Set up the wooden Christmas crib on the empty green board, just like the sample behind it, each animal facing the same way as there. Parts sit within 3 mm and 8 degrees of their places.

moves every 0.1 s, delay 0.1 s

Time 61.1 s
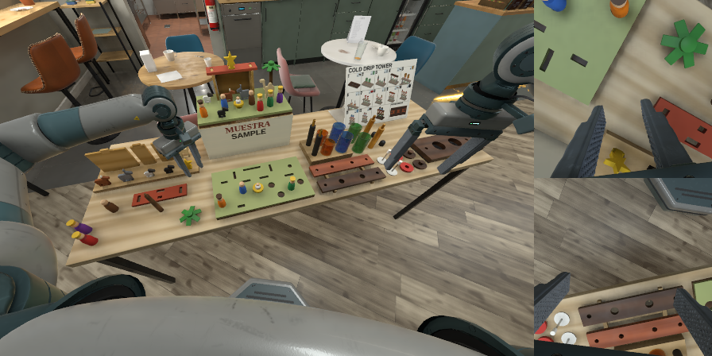C553 R599594326500600500401500511128e658549269 L425632355501600500441500420045e354565303

L429503487500494501500
L430503482500494501500
L431503479500495501500
L431503476500495501500
L432503474500495501500
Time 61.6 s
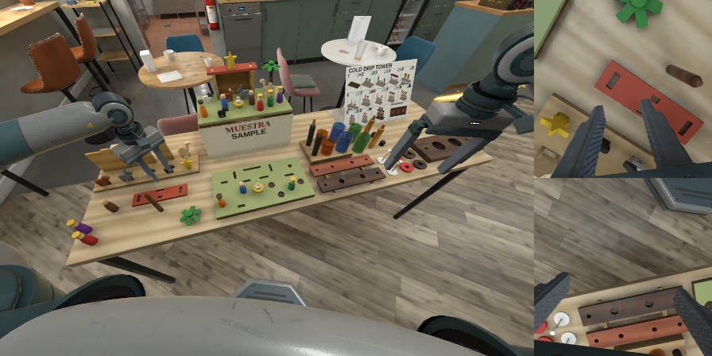C553 R599594326500600500401500511128e658549270 L397634350500600500447500415045e342560282

L432503472500494500500
L433503472500494500500
L433503471500494500500
L435504472500495501500
L437505473500495501500
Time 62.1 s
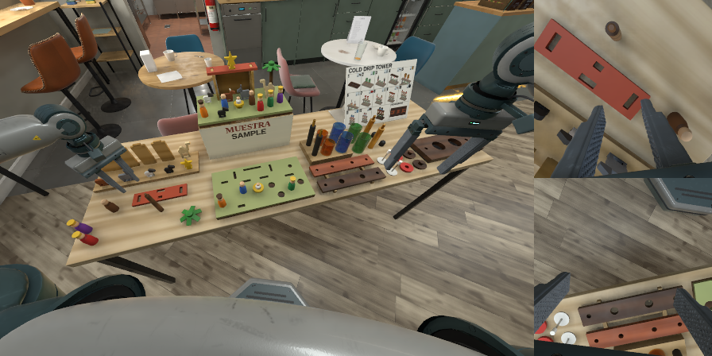C553 R599594326500600500401500511128e659549270 L370636339501600500454500411045e335554260

L445507476500495501500
L457509481
L470509487
L484506493
L493503496
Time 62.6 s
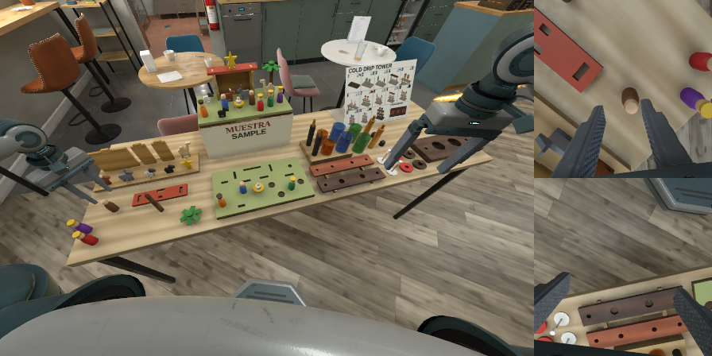C553 R599594326500600500401500511128e659549270 L351639331500600500459500409045e334550251

hold
hold
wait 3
L501498500
L502498500
hold
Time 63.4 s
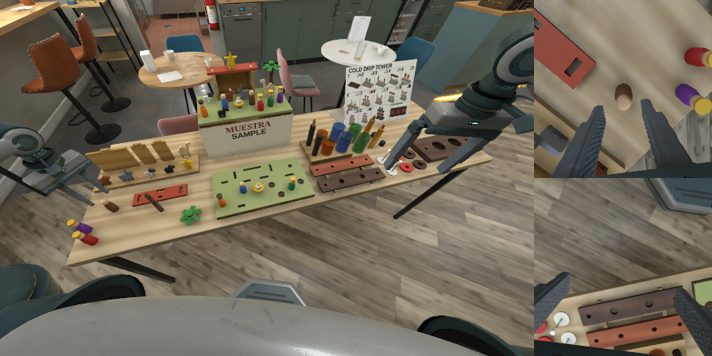C553 R599594326500600500401500511128e659549270 L350640331500600500459500409045e334550250

hold
L501499499
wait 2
L501511497501499500500
L501524496
L501537496
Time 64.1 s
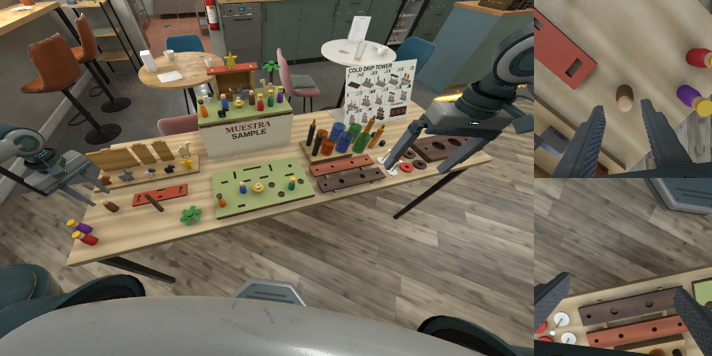C553 R599594326500600500401500511128e658549270 L350643330500600500459500409045e334550251

L500541498
L500537499
L500529499
L500518498
hold
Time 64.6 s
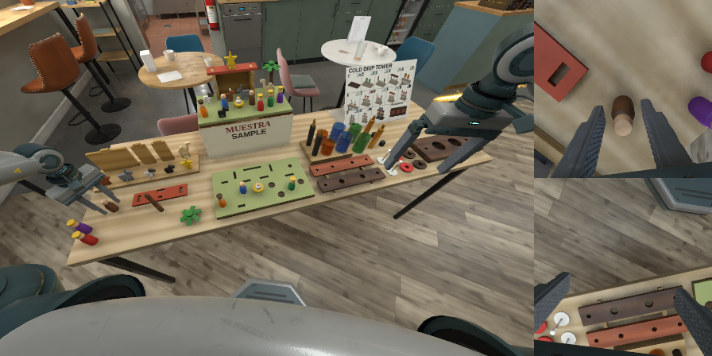C553 R599594326500600500401500511128e659549270 L350657330500600500459500409045e334553254

hold
hold
hold
L501499499500500500460
L501499499500500500460
L501498499500500500469
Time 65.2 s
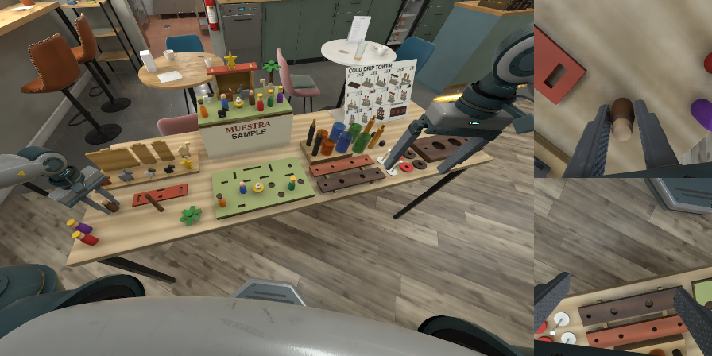C553 R599594326500600500401500511128e659549270 L350658330500600500459500409027e334553255

hold
L504493502
L509483505
L522477512
L538476521
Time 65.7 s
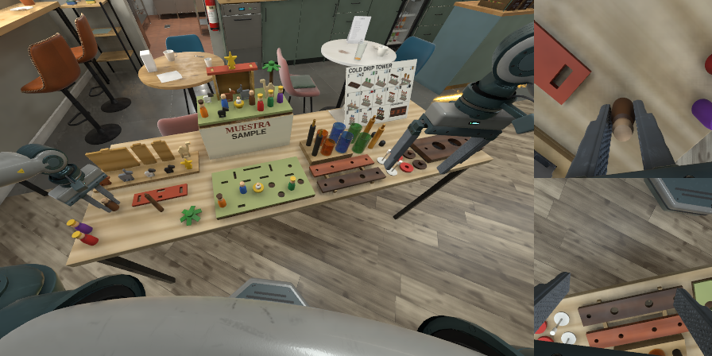C553 R599594326500600500401500511128e659549270 L352654331500600501459500409027e335553255

L552481529
L559486534
L561490535e512518550
L562492536
L563492536
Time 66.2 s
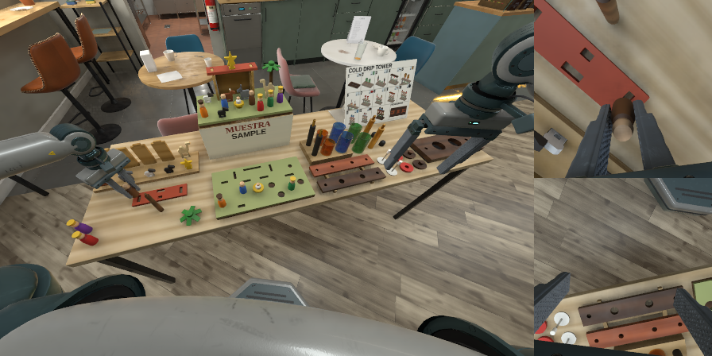C553 R599594326500600500401500511128e659549270 L375649345500600500459500409027e338559271

L563492536
L564493535
L564493534
L565493532
L566493529e534511554
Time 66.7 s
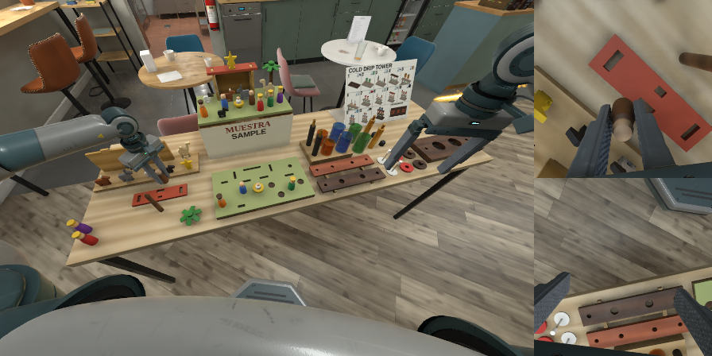C553 R599594326500600500401500511128e658549270 L400646359500600500459500409027e348566293

L568493525
L569493521
L570493516500501499500
L571493511
L572493506
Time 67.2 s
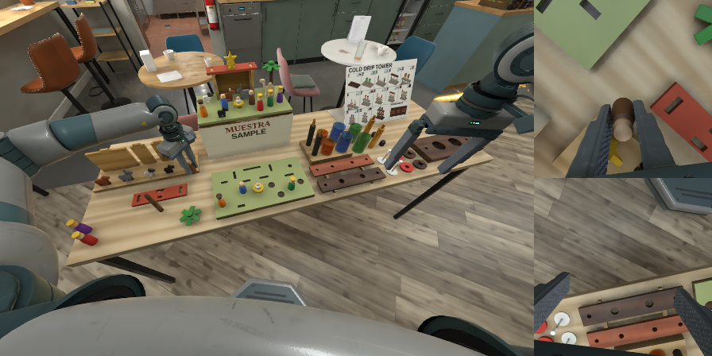C553 R599594326500600500401500511128e658549270 L428644368500600500459500409027e363569313

L573493500
L573493495e548505539
L572493490e548504536
L571493487e550503534
L571493485
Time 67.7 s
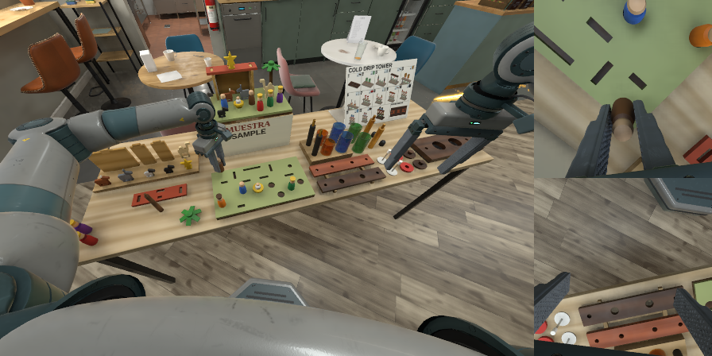C553 R599594326500600500401500511128e658549269 L458641366500600500459500409027e381572328

L570493484
L570494483
L570495483
L570497483
L567504484
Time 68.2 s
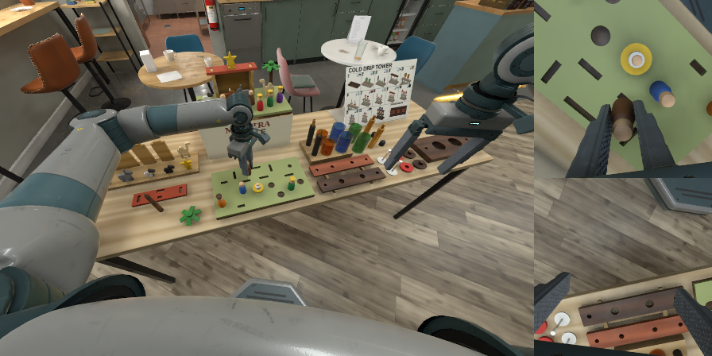C553 R599594326500600500401500511128e658549269 L486640360500600500459500409027e404574339

L560515485
L546523488
L529527491
L514523495
L505514497
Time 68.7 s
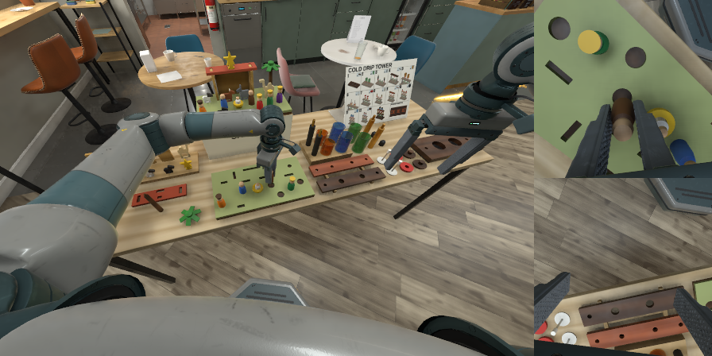C553 R598595326500600500401500511128e658549269 L504648356500600500459500409027e420580342

L501506499
hold
hold
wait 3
L498499499
L497499499
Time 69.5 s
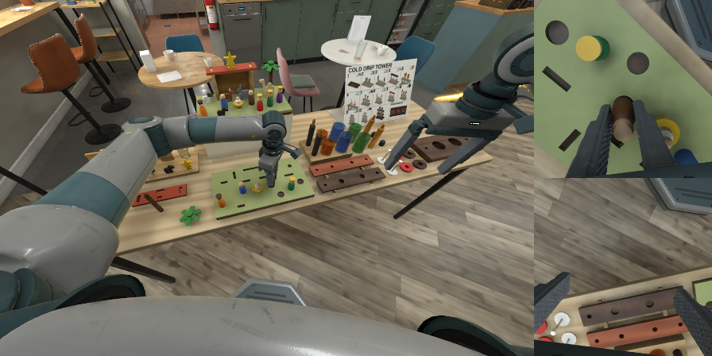C553 R599594326500600500401500511128e658549269 L504650356500600500459500409027e420581342

hold
hold
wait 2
L499500499
L500503499500500501500
L500505499
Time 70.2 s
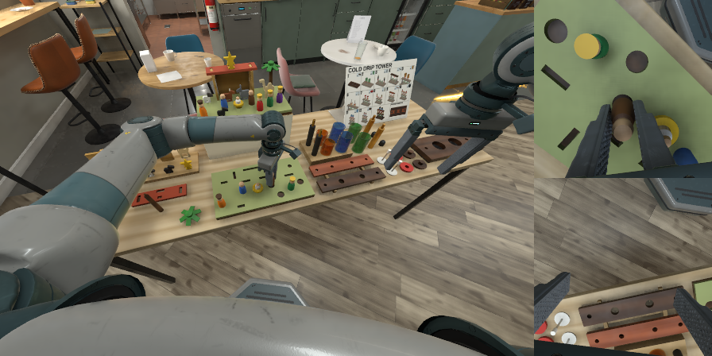C553 R599594326500600500401500511128e658549269 L504650356500600500459500409027e420581342

L500506499
L499506500
L499505500
L499505499
L499505499
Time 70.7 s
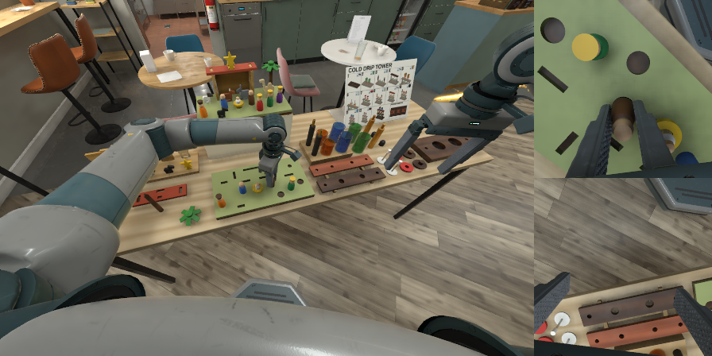C553 R599594326500600500401500511128e658549269 L504653356499600500459500409027e421582342

L499505499
L499505499
L499505499
L499504499
hold
